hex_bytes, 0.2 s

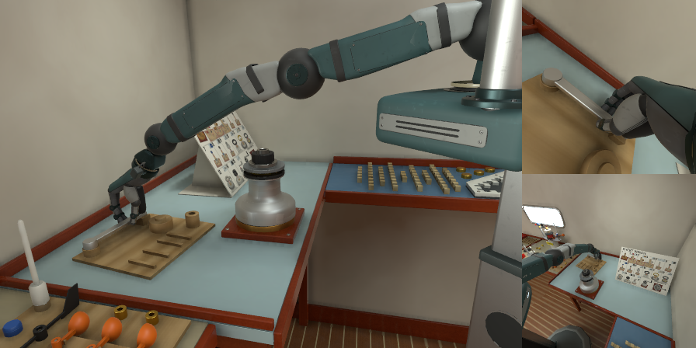R -359 366 826, -3 100 -8, -93 0 36, 17, tips 15 28 125, 21 60 126, 4 60 126. Base. Camera 408, -1 30 95, 100 4 0

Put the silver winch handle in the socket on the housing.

800800800800800800FD481387F7DB7F67B87DD8007EE7ED800800800
